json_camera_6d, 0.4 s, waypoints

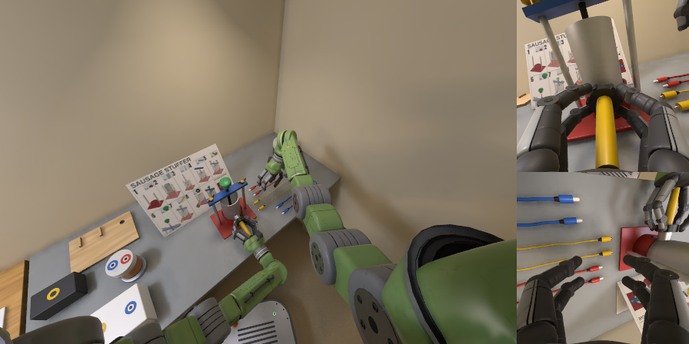R 48 62 862, -29 78 56, -74 18 -64, 59, tips 18 -38 147, 18 37 147, -18 38 147, -18 -38 147. L -84 234 796, -59 -60 53, 77 -24 59, 33, tips 19 26 146, 18 -23 146, -18 -22 146, -18 27 145. Base. Camera 827, 0 -66 -75
{"right": {"position": [0.048, 0.062, 0.862], "rotation": [0.603, 0.601, -0.525, -0.744, 0.185, -0.642], "gripper": 0.059, "thumb": [0.018, -0.038, 0.147], "index": [0.018, 0.037, 0.147], "middle": [-0.018, 0.038, 0.147], "ring": [-0.018, -0.038, 0.147]}, "left": {"position": [-0.084, 0.234, 0.796], "rotation": [0.225, -0.758, -0.611, 0.772, -0.244, 0.587], "gripper": 0.033, "thumb": [0.019, 0.026, 0.146], "index": [0.018, -0.023, 0.146], "middle": [-0.018, -0.022, 0.146], "ring": [-0.018, 0.027, 0.145]}, "base": [0.000, 0.000, 0.000]}

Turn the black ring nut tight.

{"right": {"position": [0.048, 0.062, 0.862], "rotation": [0.603, 0.601, -0.526, -0.744, 0.185, -0.642], "gripper": 0.059, "thumb": [0.018, -0.037, 0.147], "index": [0.018, 0.037, 0.147], "middle": [-0.018, 0.037, 0.147], "ring": [-0.018, -0.038, 0.147]}, "left": {"position": [-0.082, 0.236, 0.794], "rotation": [0.225, -0.759, -0.611, 0.772, -0.244, 0.587], "gripper": 0.056, "thumb": [0.018, 0.036, 0.146], "index": [0.018, -0.036, 0.147], "middle": [-0.018, -0.036, 0.147], "ring": [-0.018, 0.035, 0.147]}, "base": [0.000, 0.000, 0.000]}
